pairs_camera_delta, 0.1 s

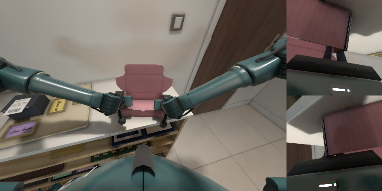R 107 41 549, 2 0 100, -100 -2 2, 9. L -101 22 547, 5 -2 100, -100 0 5, 15. Base. Head 0 43. Camera 433, 0 -73 -68

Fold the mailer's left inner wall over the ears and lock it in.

R: position x=+1 y=-1 z=-1 rotation rx=+1.0 ry=-0.5 rz=-0.4 grip=-9 | L: position x=-6 y=+3 z=+5 rotation rx=-0.9 ry=-1.9 rz=+0.7 grip=-15 | head pan=+0.1 tilt=+0.0
